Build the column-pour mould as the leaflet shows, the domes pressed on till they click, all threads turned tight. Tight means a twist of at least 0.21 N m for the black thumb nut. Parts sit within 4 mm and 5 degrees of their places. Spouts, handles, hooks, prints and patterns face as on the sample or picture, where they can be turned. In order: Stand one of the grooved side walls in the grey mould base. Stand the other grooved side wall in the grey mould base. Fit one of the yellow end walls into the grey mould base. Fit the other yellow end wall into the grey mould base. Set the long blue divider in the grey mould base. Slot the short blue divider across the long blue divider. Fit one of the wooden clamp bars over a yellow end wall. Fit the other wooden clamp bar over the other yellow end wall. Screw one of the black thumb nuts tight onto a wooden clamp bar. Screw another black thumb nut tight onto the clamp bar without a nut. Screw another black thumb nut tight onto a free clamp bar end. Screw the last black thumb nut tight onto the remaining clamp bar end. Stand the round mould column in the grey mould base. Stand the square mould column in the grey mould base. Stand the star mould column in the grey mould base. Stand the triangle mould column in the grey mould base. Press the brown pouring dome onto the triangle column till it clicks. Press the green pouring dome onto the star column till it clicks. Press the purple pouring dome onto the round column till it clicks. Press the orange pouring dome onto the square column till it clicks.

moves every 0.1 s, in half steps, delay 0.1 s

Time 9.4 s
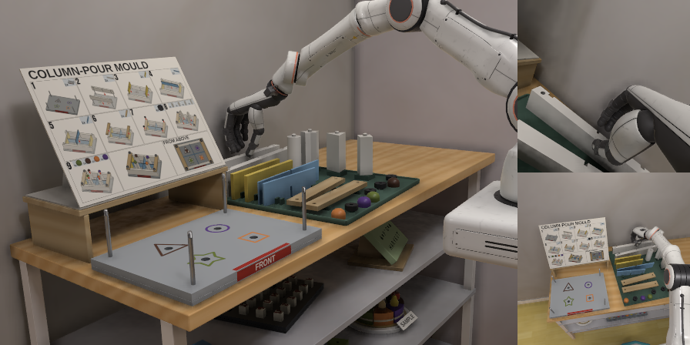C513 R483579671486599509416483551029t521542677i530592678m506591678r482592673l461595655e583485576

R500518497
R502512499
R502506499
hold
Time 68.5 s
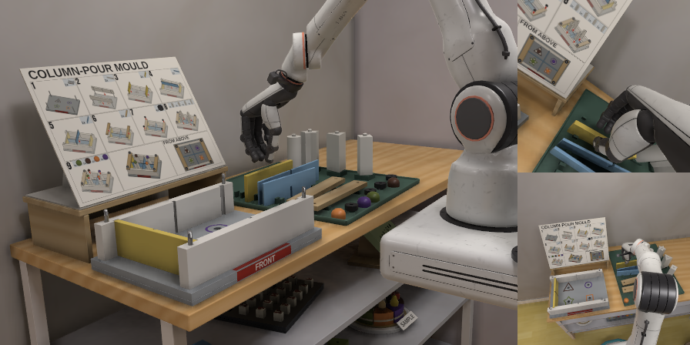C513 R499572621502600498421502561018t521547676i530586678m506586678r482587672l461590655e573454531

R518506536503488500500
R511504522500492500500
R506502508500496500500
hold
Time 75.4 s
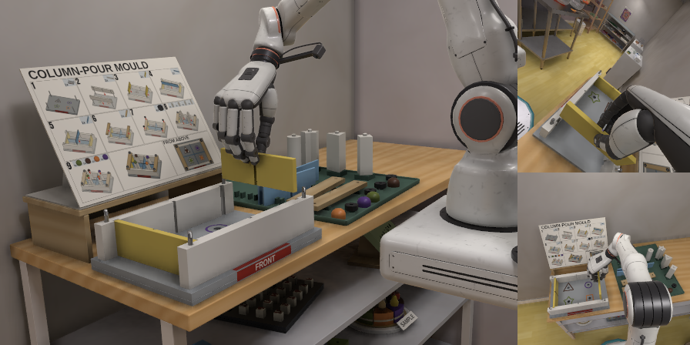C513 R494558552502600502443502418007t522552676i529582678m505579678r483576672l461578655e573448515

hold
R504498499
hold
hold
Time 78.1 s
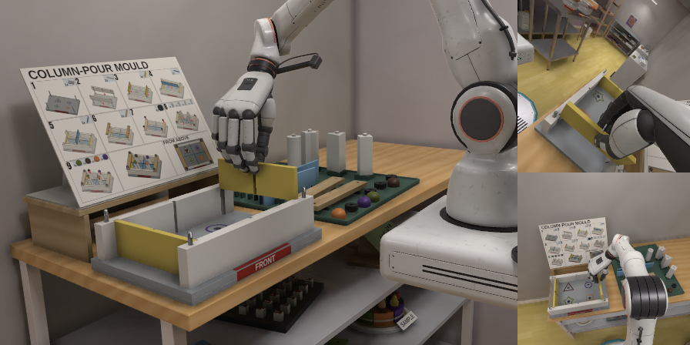C513 R493562553501600500449501414007t521552676i529582678m505579678r483576672l461578655e570450519

hold
R503504498
R503512498
R503522500
R503530500
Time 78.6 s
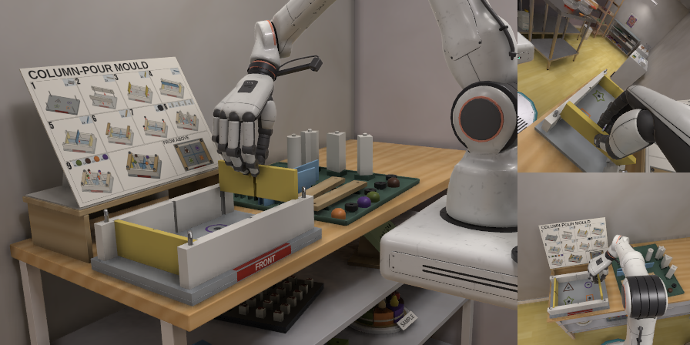C513 R493565553501600500449501414007t521552676i529582678m505579678r483576672l461578655e569451520

R502538499502500499500
R502538499
R502534499
R503532498
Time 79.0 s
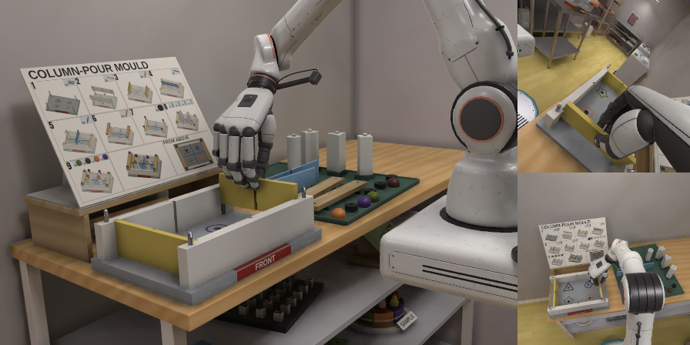C513 R493573553502600501449502414007t521552676i529582678m505579678r483576672l461578655e566453522

R504526499501500502500
R502518499
R502508499
R502502499
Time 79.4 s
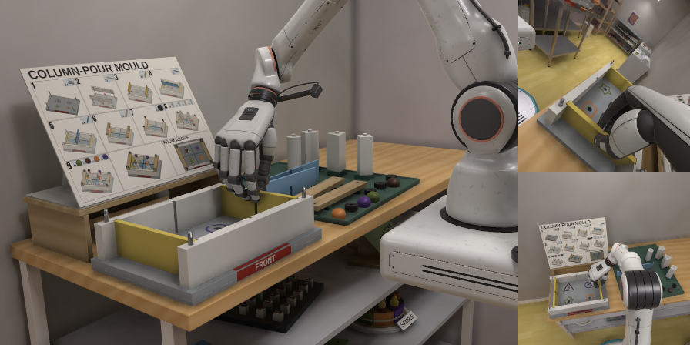C513 R493578553501600501448502414007t521552676i529581678m505579678r483576672l461578655e565454524

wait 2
R503502500t499508498i500495499m500497499r500499499
Rt501500500i500500501m500499500r500499500
Rt500499500i500501500m500501500r500501500l500501500
Rt500499500i500502500m500502500r500502500l500502500
Rt500498500i500502499m500503500r500503500l500503500
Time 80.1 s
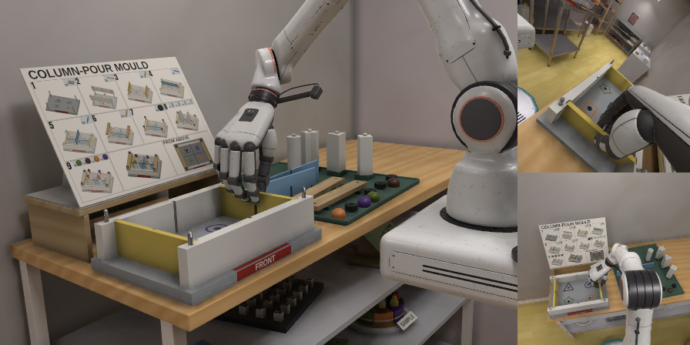C513 R493579553501600501449502414010t522550677i530583678m505580678r482577672l461579655e565454524

Rt500498500i500503500m500503500r500504500l500504500
Rt500497500i500503500m500503500
Ri500502500m500504500r500505500l500505500
Rr500507500l500507500
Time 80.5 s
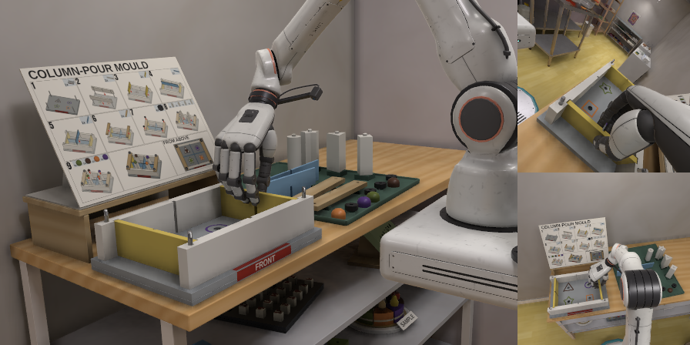C513 R494579553501600501449502414016t522548677i530586678m505583678r482581672l461583655e565454524

Rt500499500
R502494499
R502486499
R503476500500502500500
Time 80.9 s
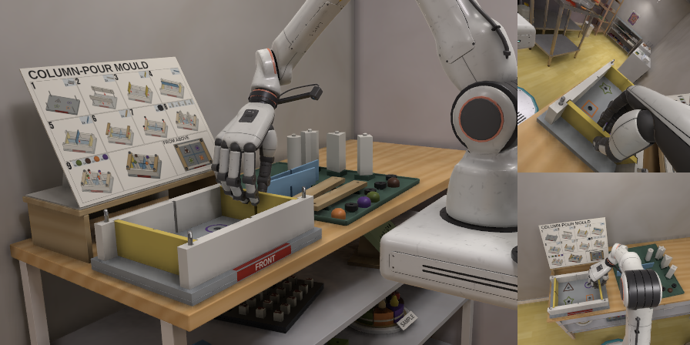C513 R494578553501600501449502414018t522547677i530586678m505586678r482587672l461589655e565454524

R504466502
R506462508500506500500
R507460517500510500500
R510464527500516500500
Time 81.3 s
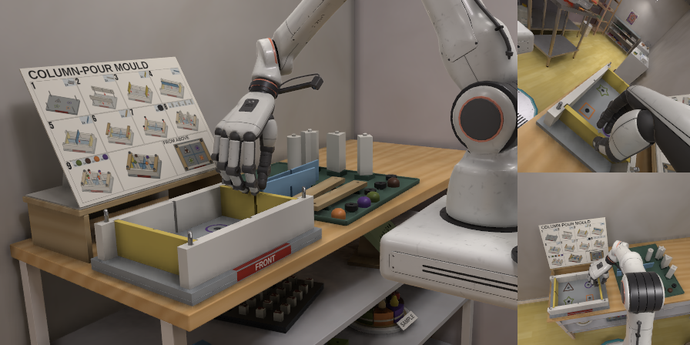C513 R494571555501600501446502416018t522547677i530586678m505586678r482587672l461589655e568451521

R514470537502522499500
R516482547502528499500
R518494556502532499500
R521504564502536499500
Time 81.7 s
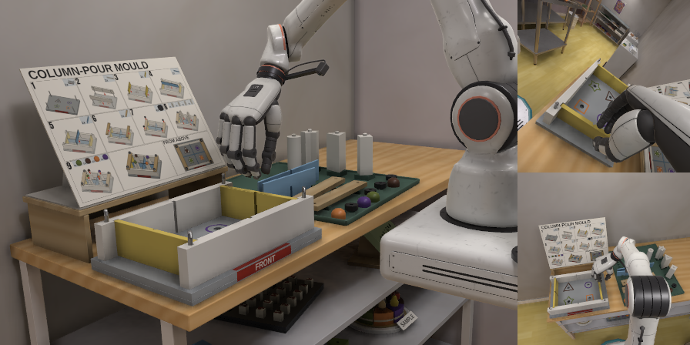C513 R497566564502600502432503427018t522547677i530586678m505586678r482587672l461589655e572450522

R523508567502538499500
R522508565502538499500
R523508567503538498500
R523510567503538498500
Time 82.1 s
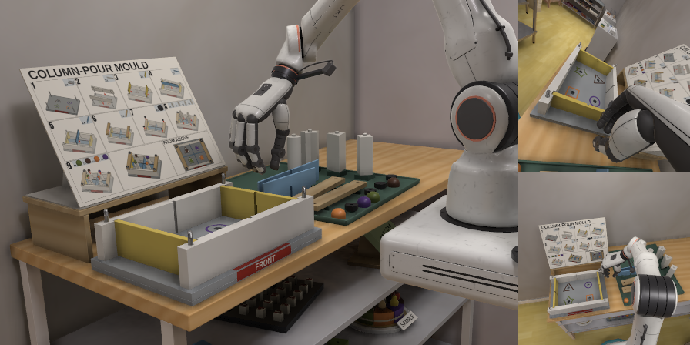C513 R501568578504600501414504449018t522547677i530586678m505586678r482587672l461589655e575451525

R521510568504538499500
R520508567504538499500
R520508567503540498500
R520508567503538498500
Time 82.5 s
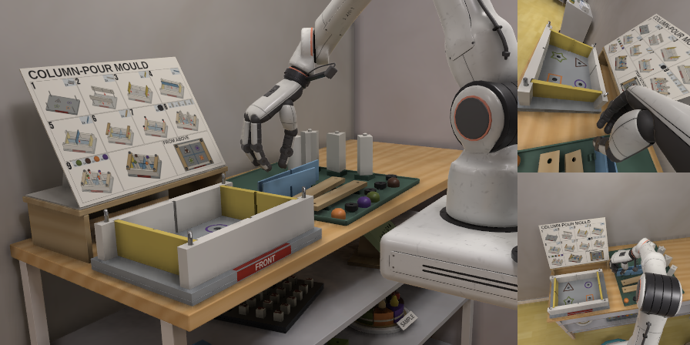C513 R505570593506600500403506477018t522547677i530586678m505586678r482587672l461589655e576452528

R520508567503538498500
R523508567503538498500
R520508567503538498500
R520510567503538498500
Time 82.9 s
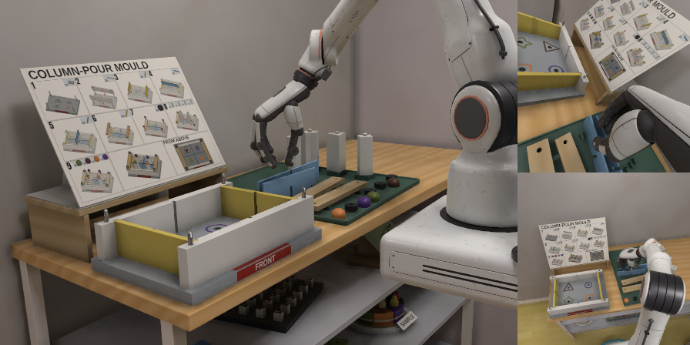C513 R510572608508600498400508505018t522547677i530586678m505586678r482587672l461589655e577454532

R520510567503538498500
R521508564502538499500
R519506558502534499500
R516504550503528498500
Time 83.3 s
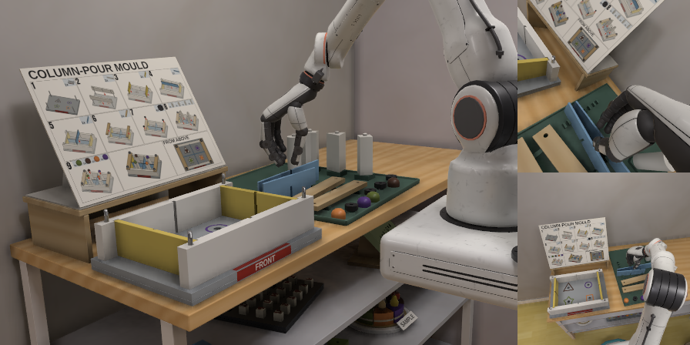C513 R514575622509600495406510533018t522547677i530586678m505586678r482587672l461589655e577456537

R512506541503524498500
R509504530504518499500
R506500518503512500500
R504498509502506499500
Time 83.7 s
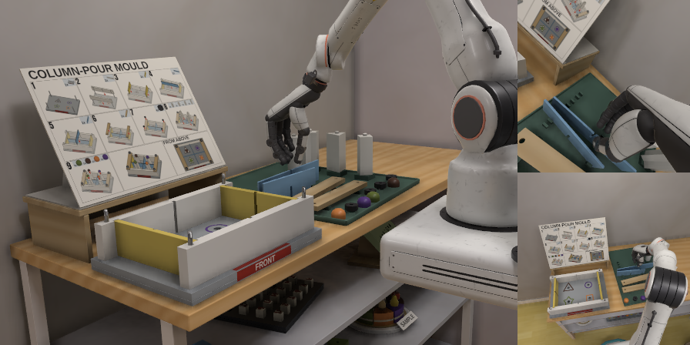C513 R516576630509599494413510548018t522547677i530586678m505586678r482587672l461589655e577458539

hold
hold
hold
hold
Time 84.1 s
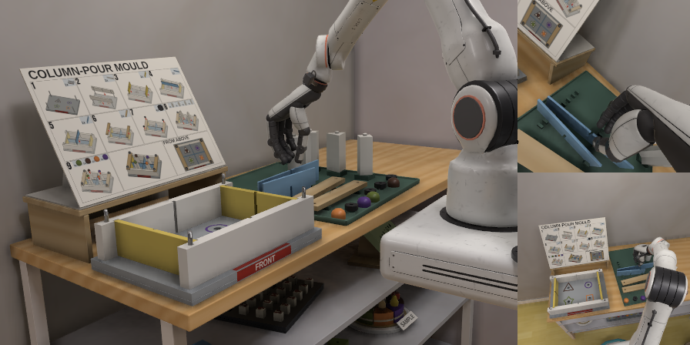C513 R517576631509599495414511550018t522547677i530586678m505586678r482587672l461589655e577458539

hold
hold
R500498497
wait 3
R500504497t500501500r500497500l500498500
R500512497t500506499i500498500m500498500
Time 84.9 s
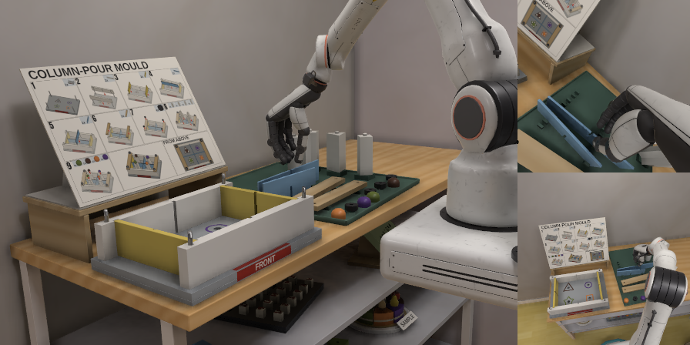C513 R517576631509599495414510550018t522547677i530586678m505586678r482587672l460589655e576458539

R500520497t500503500r500499500
R502524499t500504499r500499500
R502524499t501509498i500495499m501497499
R502522499t500501500i500499500m500499500
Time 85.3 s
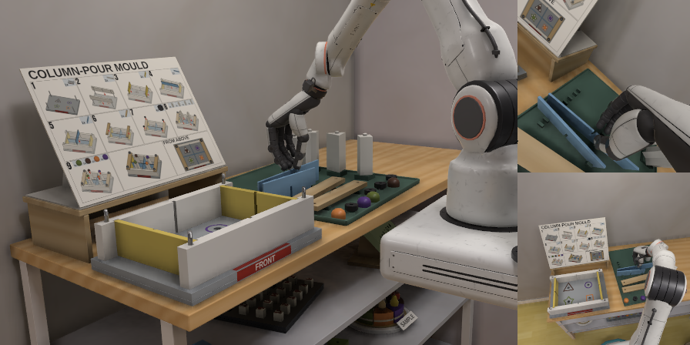C513 R516582631509599495414511550010t522553676i530584678m505584678r482585672l460588655e576459541

R500516497t500506498i500497499m500498499
R500510497t499494502i500501501m500501501
Rt499495501
hold
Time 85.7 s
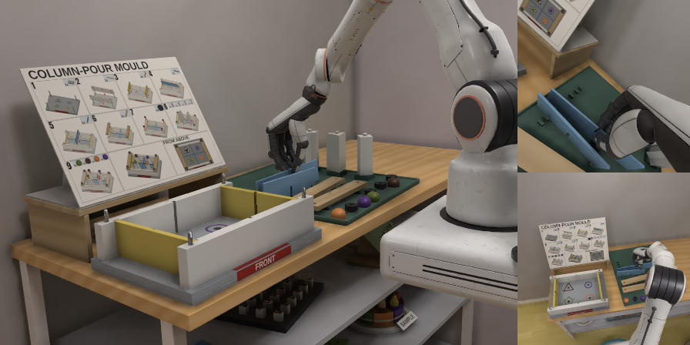C513 R516585631509599495414511550010t521552676i530583678m506583678r482584672l460587655e575460542

hold
Rt500503501i500496500m500496500r500498500l500498500
Rt500505500i500494499m500494499r500496500l500496500
Rt500505500i500494500r500496500
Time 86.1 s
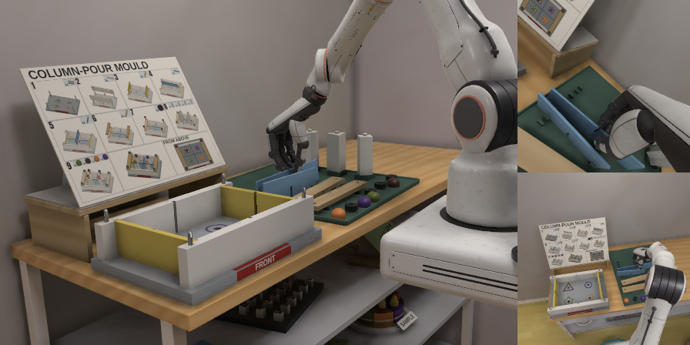C513 R516585631509599495414511550007t521552677i530580678m506580678r482582672l460586655e575460542

Rt500506500i500494500m500494500r500496500l501496500
Rt500501500i500501500r500496500l501496500
Rt500502499i500498499m500499500r500495500l500495500
Rt501508497i500495498r500493500l500492500
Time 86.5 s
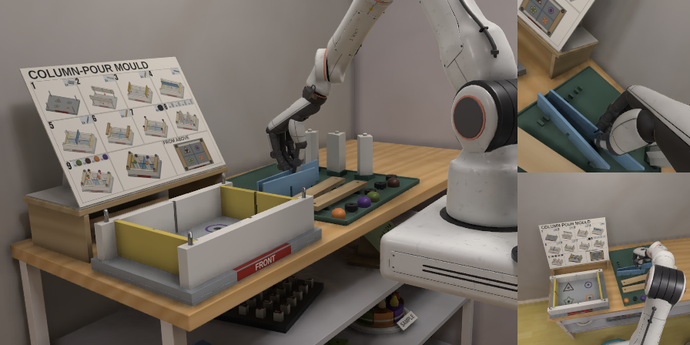C513 R516584631509599495414510550003t521553677i530578678m506576679r482577672l461580655e575460542

Rt501515495i500491497m500499498
Rt502518494i499489497m500497498
R503492498m500496498r500498499
R502482496r500497499
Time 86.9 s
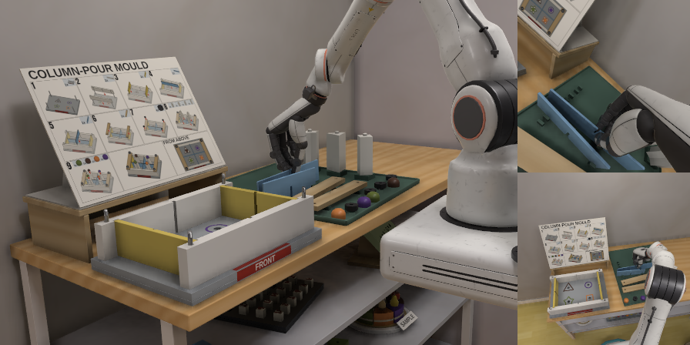C513 R516584631509599495414511549001t521555677i530577679m506577677r482573673l461574655e575460542

R500468497i499490496
R498456494
R495444486
R491436474
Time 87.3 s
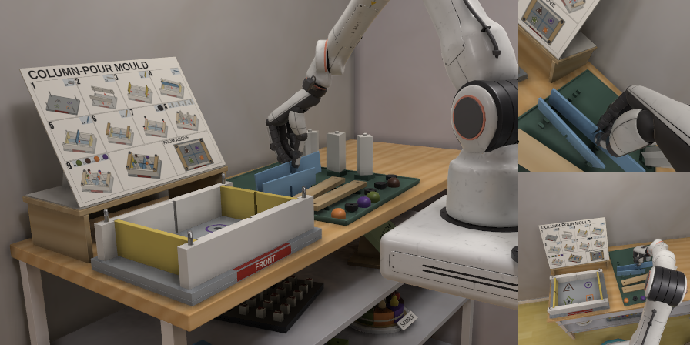C513 R516576630509599495414510550000t521555677i530577679m506576677r482572673l461574655e577457538

R485432462
R479430449
R471436432
R468446420
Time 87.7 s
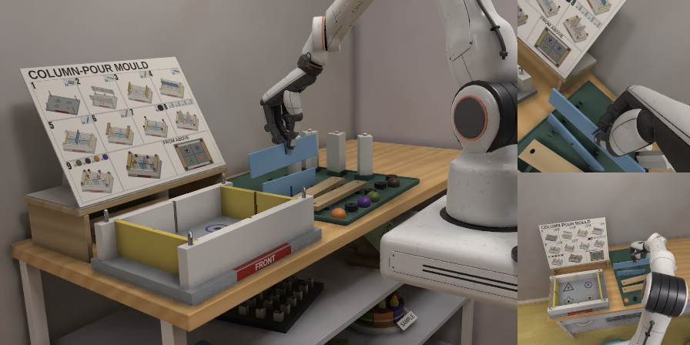C513 R511562619509600495414510550000t521555677i530577679m506576677r482572673l461574655e579451526

R462456412499502498500
R460464406
R458472400
R458480400498500501500
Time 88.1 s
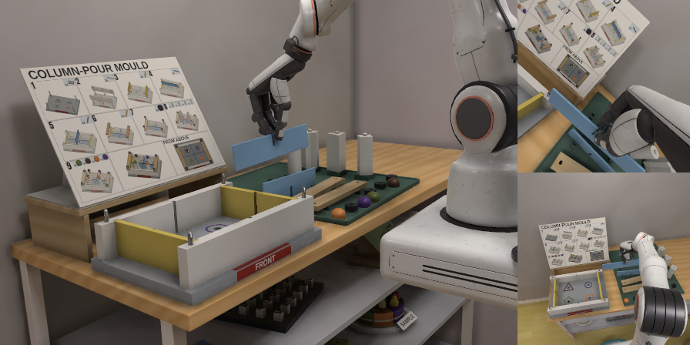C513 R503554600510599496415510551000t521555677i530577679m506576677r482572673l461574655e582445512

R457488398
R457496398
R456500396497502500500
R457502398
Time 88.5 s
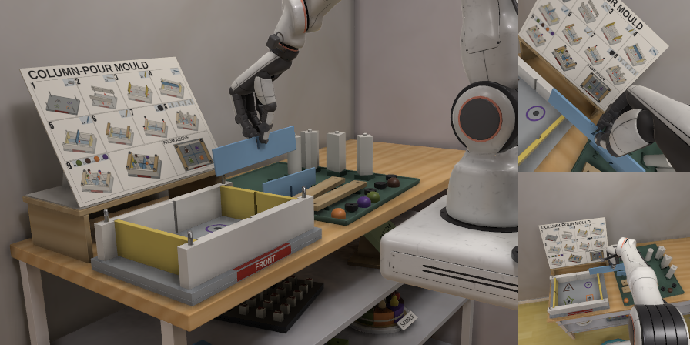C513 R493553578509599495415510552000t521555677i530577679m506576677r482572673l461574655e586443502

R457502398
R457504398
R458504400497502502500
R458504400
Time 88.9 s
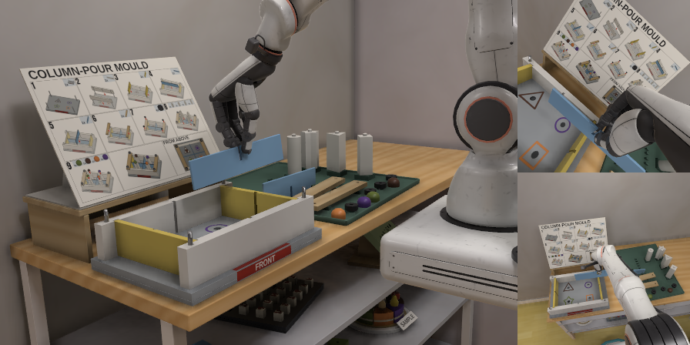C513 R484554556509599495415510552000t521555677i530577679m506576677r482572673l461574655e589443497

R458508400
R460510406
R467512418
R473514431498502501500t500516495m500498499r501497499
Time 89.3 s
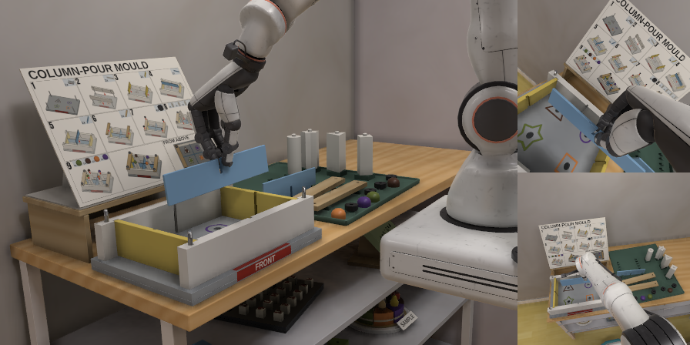C513 R475556536509599495416510553000t521555677i530577679m506576677r482572673l461574655e588443495

R480516448
R485516462
R492512479
R497510492
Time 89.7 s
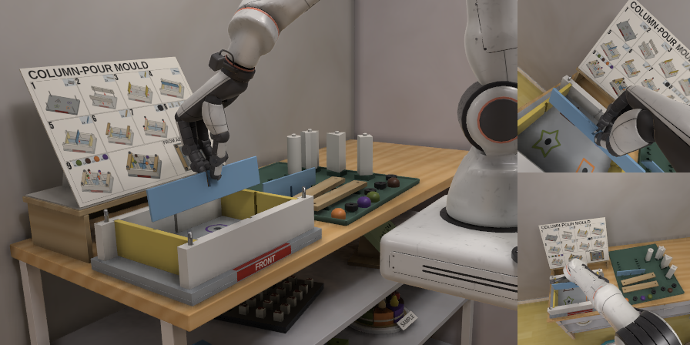C513 R471560527509599495416510553000t521555677i530577679m505576677r483572673l461574655e585443495

hold
R503500500
hold
hold
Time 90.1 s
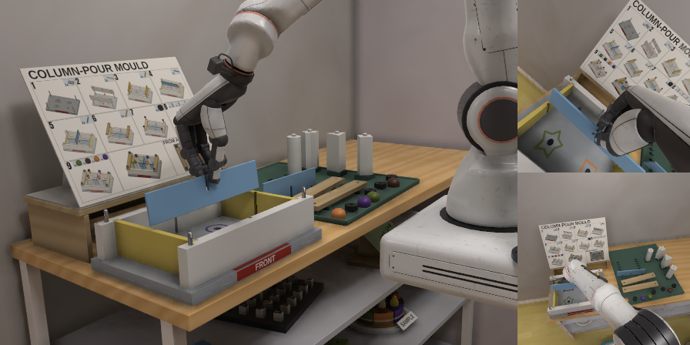C513 R471561526509599495416510553000t521555677i530577679m505576677r483571673l461574655e584443495

hold
hold
R502498503
hold
hold
R503498500
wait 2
R506500501502498506500
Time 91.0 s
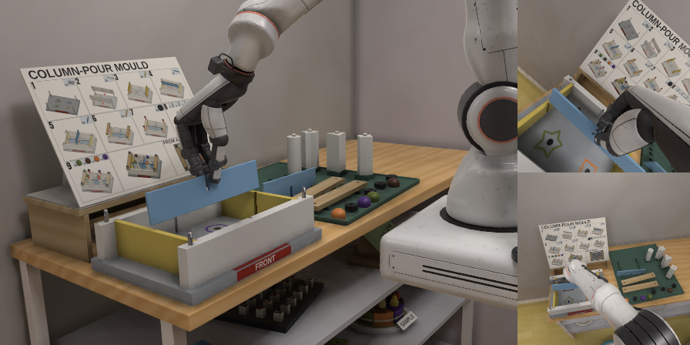C513 R471561527509599495416510553000t521555677i530577679m505576677r483571673l461574655e584443495

R510502500504494509500
R514502500506492513500
R512500499506492513500
R509500499503496508500
